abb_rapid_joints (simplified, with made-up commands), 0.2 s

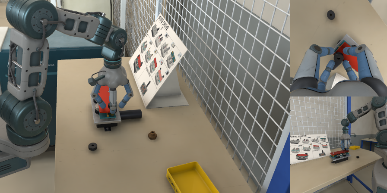R joints 55 -69 6 116 0 58 -50, 469 -57 112, 0 0 -100, 43 90 0, 44, tips 0 -31 157, 31 0 157, 0 31 157, -31 0 157. Torso joints 577. Base. Camera 24 -908 773, 48 69 -54, 84 -54 6
MoveAbsJ [54.7,-68.6,5.7,116.4,-0.1,58.0,-50.4], v10, fine, tool0;
g_MoveTo 43.5;
Set_thumb [0.0,-31.0,157.5];
Set_index [31.5,0.0,157.3];
Set_middle [0.0,31.5,157.3];
Set_ring [-31.2,0.0,157.2];
Set_torso [576.5];
Set_base [0.0,0.0,0.0];

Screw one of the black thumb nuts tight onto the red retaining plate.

MoveAbsJ [55.7,-69.8,6.3,115.7,0.0,58.1,-76.7], v30, fine, tool0;
g_MoveTo 33.5;
Set_thumb [0.0,-26.1,157.5];
Set_index [26.5,0.0,157.3];
Set_middle [0.0,26.5,157.3];
Set_ring [-27.3,0.0,157.2];
